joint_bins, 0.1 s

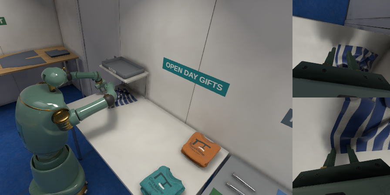R joints 119 10 -107 77 -104 93 -48, 590 -29 14, -1 0 -100, 99 -10 -1, 35. L joints 99 39 -75 94 104 -108 -3, 646 205 42, 30 0 -96, 96 0 30, 35. Torso joints 154. Base. Camera -31 -1174 997, 56 60 -56, 76 -65 5

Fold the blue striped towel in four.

128 128 128 128 128 128 128 79 124 129 130 128 118 135 125 80 128 128 128 128
